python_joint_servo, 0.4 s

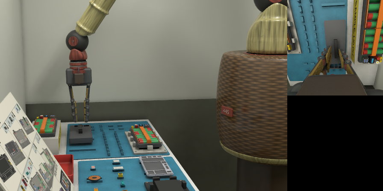R joints 34 51 23 70 4 37 -112, 596 -367 903, -1 5 -100, 97 -25 -2, 26. Torso joints 407. Base. Camera 1009 1130 1270, -40 -90 -18, -91 41 0
arm.servo_j([0.592, 0.898, 0.404, 1.219, 0.061, 0.646, -1.955])
arm.gripper.move(0.026)
torso.move(0.407)
base.move(0.000, 0.000, 0.000)

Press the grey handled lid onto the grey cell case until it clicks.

arm.servo_j([0.594, 0.916, 0.405, 1.204, 0.065, 0.636, -1.961])
